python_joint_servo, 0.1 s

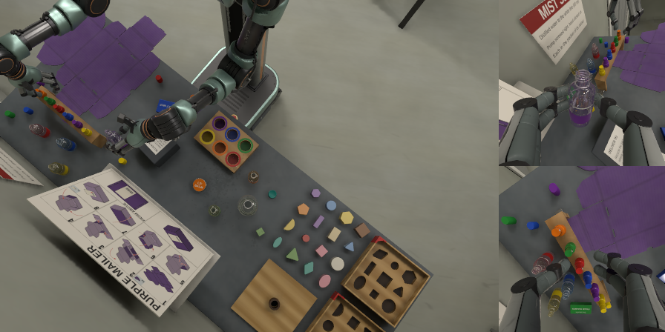R joints 46 3 62 2 -108 -156, 633 -260 174, 0 1 -100, -91 42 0, 34, tips 0 -26 146, 12 25 146, -12 25 146. L joints 17 -4 105 35 -82 24, 606 76 254, 54 -61 -58, -84 -41 -35, 30, tips 0 24 144, 12 -24 146, -12 -24 146. Torso joints 843. Base. Camera 560 552 1303, -13 -10 -99, -62 78 0
right.servo_j([0.798, 0.048, 1.089, 0.041, -1.884, -2.731])
right.gripper.move(0.034)
right.move_thumb(0.000, -0.026, 0.146)
right.move_index(0.012, 0.025, 0.146)
right.move_middle(-0.012, 0.025, 0.146)
left.servo_j([0.304, -0.069, 1.837, 0.603, -1.440, 0.420])
left.gripper.move(0.030)
left.move_thumb(0.000, 0.024, 0.144)
left.move_index(0.012, -0.024, 0.146)
left.move_middle(-0.012, -0.024, 0.146)
torso.move(0.843)
base.move(0.000, 0.000, 0.000)

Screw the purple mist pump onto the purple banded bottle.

right.servo_j([0.852, -0.056, 0.985, -0.031, -1.836, -2.676])
right.move_thumb(0.000, -0.026, 0.145)
left.servo_j([0.304, -0.068, 1.838, 0.604, -1.440, 0.420])
left.gripper.move(0.016)
left.move_thumb(0.000, -0.006, 0.130)
left.move_index(0.012, 0.000, 0.137)
left.move_middle(-0.012, -0.001, 0.138)
